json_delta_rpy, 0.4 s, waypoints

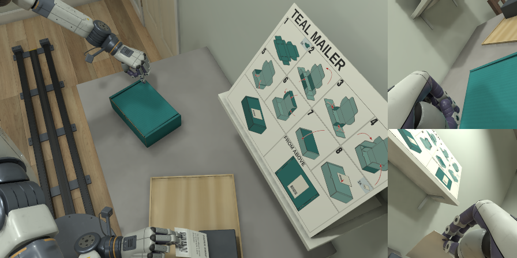R 308 -439 184, 68 -57 -45, 35 -29 89, 0, tips 15 42 124, 24 52 126, 6 54 125, -10 43 56, -22 41 51. L 607 109 131, 13 -31 -94, -37 87 -33, 0, tips 24 -46 83, 16 -53 126, 6 -44 78, -10 -40 71, -22 -38 64. Base. Camera 170 -659 1096, 37 41 -83, 74 -67 0

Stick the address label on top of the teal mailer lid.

{"right": {"position": {"x": 22.5, "y": 49.9, "z": -1.0}, "rotation": {"roll": 0.6, "pitch": 0.5, "yaw": 0.6}, "thumb": {"thumb_x": 2.0, "thumb_y": 10.2, "thumb_z": -3.8}, "index": {"index_x": -2.2, "index_y": -5.9, "index_z": -2.2}, "middle": {"middle_x": -0.5, "middle_y": -5.7, "middle_z": -2.9}, "ring": {"ring_x": -0.3, "ring_y": -0.4, "ring_z": -0.2}, "little": {"little_x": 0.4, "little_y": 0.0, "little_z": -0.1}}, "left": {"position": {"x": 0.0, "y": 0.0, "z": 0.2}, "rotation": {"roll": 0.1, "pitch": 0.0, "yaw": 0.1}, "thumb": {"thumb_x": -3.0, "thumb_y": 2.0, "thumb_z": -3.0}, "index": {"index_x": 1.0, "index_y": 5.0, "index_z": -1.0}, "middle": {"middle_x": 0.1, "middle_y": 0.7, "middle_z": -3.8}, "ring": {"ring_x": -0.1, "ring_y": -0.3, "ring_z": -4.8}, "little": {"little_x": 0.5, "little_y": -0.3, "little_z": -3.5}}, "base": {"forward": -0.3, "left": -0.7, "turn_left": 0.0}}
